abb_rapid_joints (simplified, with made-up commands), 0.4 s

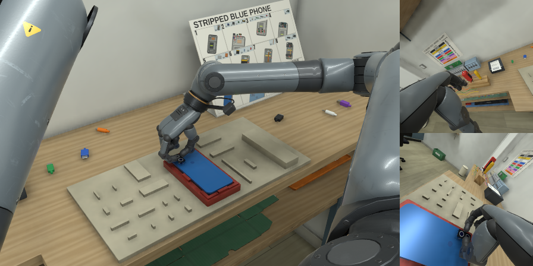R joints 12 67 -22 106 84 -55 -32, 534 -313 46, 1 -1 -100, 61 80 0, 4, tips 18 31 108, 25 58 109, 6 44 68, -13 42 59. L joints 59 75 -25 130 75 -98 61, 517 194 407, 0 0 -100, -100 0 0, 96, tips 17 13 122, 29 -106 123, 6 -107 125, -18 -107 121. Torso joints 698. Base. Camera 125 413 662, 36 -76 -55, -90 -43 1
T_ROB_R: MoveAbsJ [11.7,66.6,-21.7,106.2,83.8,-55.0,-32.2], v10, fine, tool0;
T_ROB_R: g_MoveTo 3.6;
T_ROB_R: Set_thumb [17.5,31.2,107.8];
T_ROB_R: Set_index [25.0,58.3,109.2];
T_ROB_R: Set_middle [5.6,44.3,67.5];
T_ROB_R: Set_ring [-13.4,41.6,59.3];
T_ROB_L: MoveAbsJ [59.4,74.5,-24.6,129.8,75.0,-98.4,61.4], v10, fine, tool0;
T_ROB_L: g_MoveTo 96.0;
T_ROB_L: Set_thumb [16.9,12.6,122.0];
T_ROB_L: Set_index [29.1,-106.0,123.5];
T_ROB_L: Set_middle [5.6,-106.9,124.6];
T_ROB_L: Set_ring [-18.0,-107.0,121.0];
Set_torso [698.1];
Set_base [0.0,0.0,0.0];

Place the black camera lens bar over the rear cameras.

T_ROB_R: MoveAbsJ [11.9,66.6,-22.2,106.1,83.1,-55.1,-31.8], v10, fine, tool0;
T_ROB_R: g_MoveTo 0.0;
T_ROB_R: Set_thumb [18.3,34.9,106.4];
T_ROB_R: Set_index [25.0,54.4,107.2];
T_ROB_R: Set_middle [5.6,44.3,67.4];
T_ROB_R: Set_ring [-13.3,41.7,59.2];
